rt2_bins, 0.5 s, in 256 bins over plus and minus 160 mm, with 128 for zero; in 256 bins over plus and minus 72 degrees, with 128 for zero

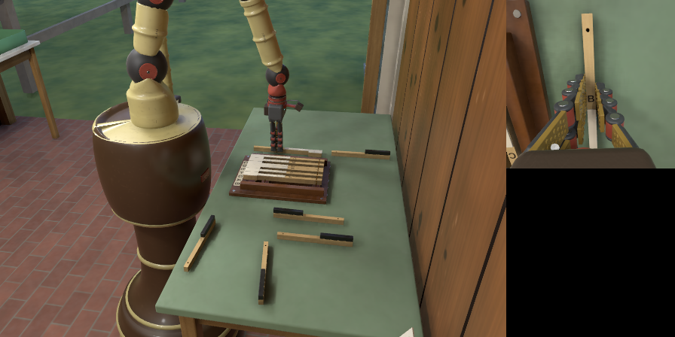R 385 254 849, 0 0 -100, -13 99 0, 11. Base. Camera 832 -1145 1640, -31 80 -52, 94 35 -3

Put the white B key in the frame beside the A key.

0 129 127 166 128 128 126 255 128 128 128
